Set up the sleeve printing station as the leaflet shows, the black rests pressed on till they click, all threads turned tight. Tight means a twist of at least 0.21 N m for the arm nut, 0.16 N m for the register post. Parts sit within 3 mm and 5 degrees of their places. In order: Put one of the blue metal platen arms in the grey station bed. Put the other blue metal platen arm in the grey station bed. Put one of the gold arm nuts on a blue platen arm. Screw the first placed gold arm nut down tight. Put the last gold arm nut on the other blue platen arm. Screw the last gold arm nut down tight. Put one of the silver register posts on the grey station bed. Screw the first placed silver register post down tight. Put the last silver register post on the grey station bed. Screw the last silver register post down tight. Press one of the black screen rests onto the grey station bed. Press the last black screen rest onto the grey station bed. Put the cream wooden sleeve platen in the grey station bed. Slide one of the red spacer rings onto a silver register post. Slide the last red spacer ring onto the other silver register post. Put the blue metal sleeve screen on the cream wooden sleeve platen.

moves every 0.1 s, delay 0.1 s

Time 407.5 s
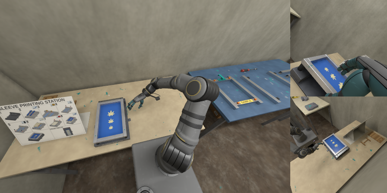C550 R482642341473593474414464463058t513513604i518583605m503584605e548565309

hold
R500500501
hold
hold
hold
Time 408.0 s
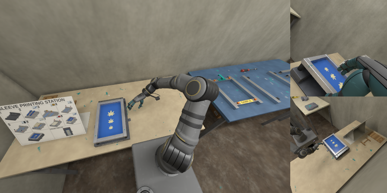C550 R482642341473593474414464463058t513513604i518583605m503584605e548565309

done
